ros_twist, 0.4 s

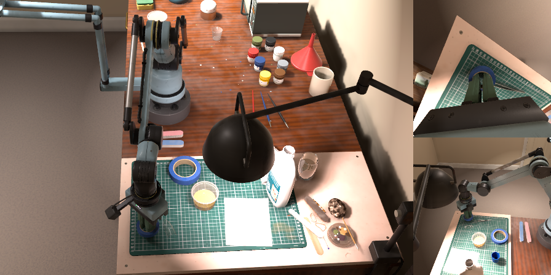R 471 -56 798, 0 0 -100, -73 -68 0, 10. Camera 1111 -19 1841, -66 10 -74, 8 100 5

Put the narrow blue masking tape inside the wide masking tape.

twist: {linear: {x: -0.158, y: 0.087, z: 0.026}, angular: {x: 0.00, y: 0.00, z: 0.00}}
gripper: {position: 0.016}
